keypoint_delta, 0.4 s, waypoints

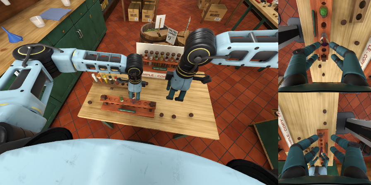R 147 374 217, 0 100 0, -17 0 -98, 30, tips 19 -23 131, 19 23 131, -19 23 131, -19 -23 131. L -18 492 280, 0 100 0, 16 0 99, 20, tips 19 19 133, 19 -18 132, -19 -26 131, -19 26 131. Base. Head 9 59. Camera 686, 0 86 51, 100 0 0

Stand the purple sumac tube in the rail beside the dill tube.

R499500501503500503500500494t500500500i500500500m500499499r500500499 L499532502498501483503500510t500492498i500512496m500501500r500499500 B500500500 E501500
